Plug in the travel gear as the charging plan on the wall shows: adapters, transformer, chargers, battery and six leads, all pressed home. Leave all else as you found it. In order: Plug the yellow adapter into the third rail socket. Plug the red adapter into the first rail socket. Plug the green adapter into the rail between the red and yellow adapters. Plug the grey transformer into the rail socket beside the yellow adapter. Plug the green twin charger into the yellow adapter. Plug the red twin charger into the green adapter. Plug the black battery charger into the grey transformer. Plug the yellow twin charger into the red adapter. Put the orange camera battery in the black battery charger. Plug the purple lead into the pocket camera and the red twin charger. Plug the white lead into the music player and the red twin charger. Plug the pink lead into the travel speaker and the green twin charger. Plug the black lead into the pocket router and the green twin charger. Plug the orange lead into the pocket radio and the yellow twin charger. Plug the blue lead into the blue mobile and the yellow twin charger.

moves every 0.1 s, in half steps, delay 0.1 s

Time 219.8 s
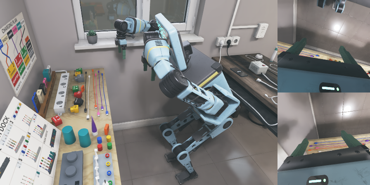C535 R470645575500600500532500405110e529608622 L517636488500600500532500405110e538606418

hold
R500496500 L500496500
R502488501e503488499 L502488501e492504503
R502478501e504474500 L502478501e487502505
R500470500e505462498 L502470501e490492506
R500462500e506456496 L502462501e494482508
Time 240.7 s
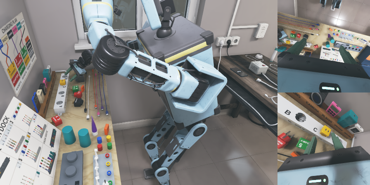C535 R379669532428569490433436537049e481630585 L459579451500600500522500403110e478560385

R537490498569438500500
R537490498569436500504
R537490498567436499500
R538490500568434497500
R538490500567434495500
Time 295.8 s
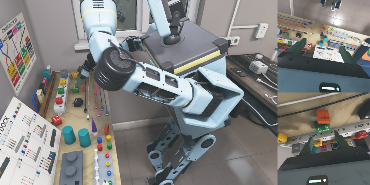C535 R392678527438576484526500403070e493621572 L464580430500600500522500403110e483561364

hold
hold
R496508500
R494518499
R490532497 L500500500
R487540498
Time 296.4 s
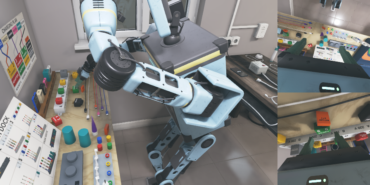C535 R391681526438576483526500403070e492623571 L464580430500600500522500403110e483561364

R488540497500498500500
R492534498
R494528499
R496522500
R498514499
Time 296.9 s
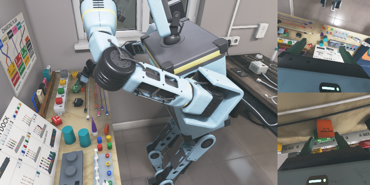C535 R388690526438576483527500404070e490629568 L464580430500600500522500403110e483561364

R500510500
R500506500
hold
hold
R500500500500500500460
R500500500500500500460
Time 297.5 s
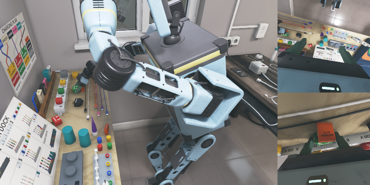C535 R388692526438576483527500404070e490629567 L464580430500600500522500403110e483561364

R500500500500500500460
R500500500500500500460
R500498500500500500490
R502490501500500500490
R506476501500502500490
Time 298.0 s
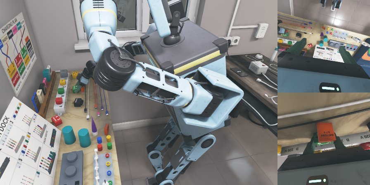C535 R388691526438576483527500404053e490629567 L464581430500600500522500403110e483561364

R508458502498504499500
R509446504494506499500
R509438504484518497500
R505440504471532495500
R494448504457550493500
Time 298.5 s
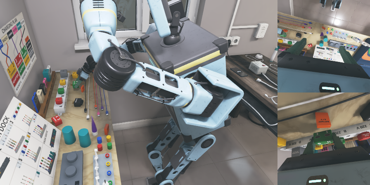C535 R390678527437576483517491402053e493622572 L464580430500600500522500403110e483561364

R488458503447564490500
R483466503439572488500
R478468505435576488500e498524490
R475470506434576490500e496532485
R475474506432576489500
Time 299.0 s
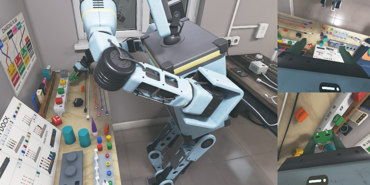C535 R386668528434573483457444429053e493626570 L464581430500600500522500403110e483561364

R473476505432574489500
R471480506430574488500
R468482507430574488500
R467484509430572488500
R465486508427572489500
